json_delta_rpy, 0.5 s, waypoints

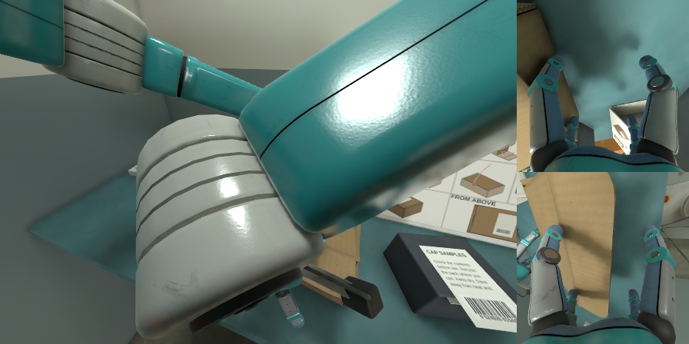R 297 56 889, 43 -5 -90, -54 78 -30, 126, tips 0 -73 123, 73 0 123, 0 73 123, -73 0 123. L 545 47 836, 11 -32 -94, 79 60 -11, 125, tips 0 69 123, 69 0 123, 0 -69 123, -69 0 123. Base. Head 21 35. Camera 159 31 1143, 77 29 -57, 35 -94 0

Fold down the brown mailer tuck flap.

{"right": {"position": {"x": 31.6, "y": -3.9, "z": 12.1}, "rotation": {"roll": 1.2, "pitch": 8.2, "yaw": 0.6}, "thumb": {"thumb_x": 0.0, "thumb_y": 0.4, "thumb_z": 0.2}, "index": {"index_x": -0.7, "index_y": 0.0, "index_z": 0.4}, "middle": {"middle_x": 0.0, "middle_y": -0.6, "middle_z": -0.3}, "ring": {"ring_x": 0.1, "ring_y": 0.0, "ring_z": -0.1}}, "left": {"position": {"x": -2.8, "y": 1.7, "z": -0.2}, "rotation": {"roll": 0.4, "pitch": 0.2, "yaw": 0.5}, "thumb": {"thumb_x": 0.0, "thumb_y": 0.2, "thumb_z": -0.3}, "index": {"index_x": -0.4, "index_y": 0.0, "index_z": -0.6}, "middle": {"middle_x": 0.0, "middle_y": 0.1, "middle_z": 0.4}, "ring": {"ring_x": -0.2, "ring_y": 0.0, "ring_z": 0.8}}, "head": {"pan": 0.0, "tilt": 0.1}}
